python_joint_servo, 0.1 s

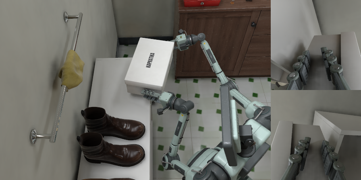R joints 55 24 1 72 -103 78 50, 774 -226 338, 60 76 -25, -22 -14 -96, 26. L joints 40 -6 -37 125 -34 -104 -56, 596 62 339, 93 20 -30, 27 17 95, 26. Torso joints 162. Camera -53 632 1562, 47 -36 -81, -68 -73 -7
right.servo_j([0.962, 0.418, 0.011, 1.250, -1.798, 1.360, 0.872])
right.gripper.move(0.026)
left.servo_j([0.690, -0.101, -0.640, 2.177, -0.594, -1.819, -0.986])
left.gripper.move(0.026)
torso.move(0.162)

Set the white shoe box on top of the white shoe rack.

right.servo_j([1.049, 0.334, -0.047, 1.093, -1.779, 1.353, 0.773])
left.servo_j([0.677, -0.066, -0.608, 2.166, -0.590, -1.777, -0.963])
